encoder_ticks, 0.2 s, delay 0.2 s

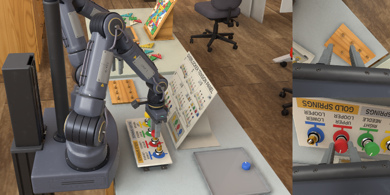R joints -70 50 -40 116 22 38 4, 330 15 948, 0 0 -100, -26 96 0, 31. L joints 12 -15 -30 127 -27 56 13, 201 420 1041, 0 0 -100, -66 76 0, 39. Torso joints 578. Base. Camera 118 -1280 1839, 12 87 -49, 99 -12 1
1251,2612,1598,3365,2302,2477,2090,31,2183,1878,1706,3491,1736,2680,2191,39,578,0,0,2048

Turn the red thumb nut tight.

1157,2687,1467,3365,2479,2534,2520,21,2184,1878,1705,3491,1736,2678,2190,39,579,0,0,2048
